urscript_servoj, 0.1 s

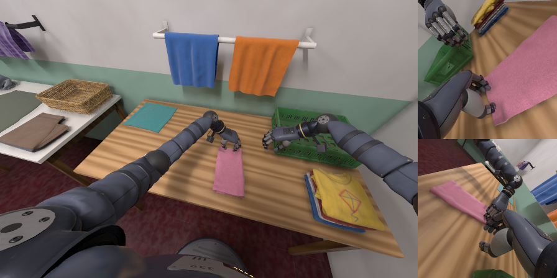R joints 69 42 -77 72 118 -63 -76, 590 -168 114, 7 14 -99, -2 99 14, 28, tips 15 26 124, 21 68 125, 4 68 125, -13 68 122, -28 70 109. L joints 49 8 -40 54 68 -72 -68, 616 22 21, 6 -3 -100, -4 100 -3, 33, tips 15 -24 124, 21 -71 125, 4 -73 125, -13 -72 122, -28 -75 109. Torso joints 698. Base. Head 14 48. Camera 127 19 628, 65 16 -74, 24 -97 0
servoj([1.2070, 0.7287, -1.3470, 1.2479, 2.0615, -1.1004, -1.3296]) # right
rq_move(181) # right
set_thumb([0.015, 0.026, 0.124]) # right
set_index([0.021, 0.068, 0.125]) # right
set_middle([0.004, 0.068, 0.125]) # right
set_ring([-0.013, 0.068, 0.122]) # right
set_little([-0.028, 0.070, 0.109]) # right
servoj([0.8621, 0.1352, -0.6960, 0.9368, 1.1799, -1.2621, -1.1880]) # left
rq_move(166) # left
set_thumb([0.015, -0.024, 0.124]) # left
set_index([0.021, -0.071, 0.125]) # left
set_middle([0.004, -0.073, 0.125]) # left
set_ring([-0.013, -0.072, 0.122]) # left
set_little([-0.028, -0.075, 0.109]) # left
set_torso([0.698])
set_base([0.000, 0.000, 0.0000])
set_head([0.2427, 0.8387])

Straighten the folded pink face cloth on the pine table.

servoj([1.2068, 0.7268, -1.3469, 1.2443, 2.0621, -1.1015, -1.3311]) # right
rq_move(182) # right
set_index([0.021, 0.067, 0.125]) # right
set_middle([0.004, 0.069, 0.125]) # right
set_little([-0.028, 0.069, 0.109]) # right
servoj([0.8619, 0.1338, -0.6969, 0.9325, 1.1791, -1.2597, -1.1920]) # left
rq_move(154) # left
set_thumb([0.015, -0.020, 0.124]) # left
set_index([0.021, -0.074, 0.125]) # left
set_middle([0.004, -0.072, 0.125]) # left
set_ring([-0.013, -0.073, 0.122]) # left
set_little([-0.027, -0.075, 0.109]) # left
set_base([0.000, 0.000, -0.0001])
set_head([0.2403, 0.8388])
